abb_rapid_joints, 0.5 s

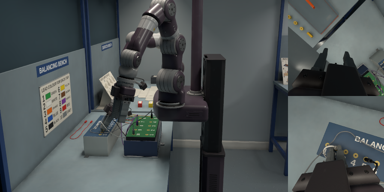R joints -29 21 53 98 -1 -26 0, 423 12 141, 49 28 -83, 49 -87 0, 10. L joints 58 -7 22 123 13 29 -34, 246 445 339, 22 14 -97, 58 -82 1, 50. Torso joints 857. Base. Camera 9 1536 696, 12 -96 -24, -99 -12 -2
T_ROB_R: MoveAbsJ [-28.6,20.6,53.4,98.2,-1.2,-26.3,0.1], vmax, fine, tool0;
T_ROB_R: g_MoveTo 10.2;
T_ROB_L: MoveAbsJ [58.3,-6.7,21.7,122.9,13.0,29.4,-33.5], vmax, fine, tool0;
T_ROB_L: g_MoveTo 50.2;
Set_torso [857.0];
Set_base [0.0,0.0,0.0];

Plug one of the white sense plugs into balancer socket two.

T_ROB_R: MoveAbsJ [-28.5,23.4,53.8,96.0,-1.2,-26.8,0.1], vmax, fine, tool0;
T_ROB_R: g_MoveTo 0.2;
T_ROB_L: MoveAbsJ [58.1,-6.6,21.6,122.7,12.7,29.5,-33.1], vmax, fine, tool0;
Set_base [0.1,0.1,0.0];
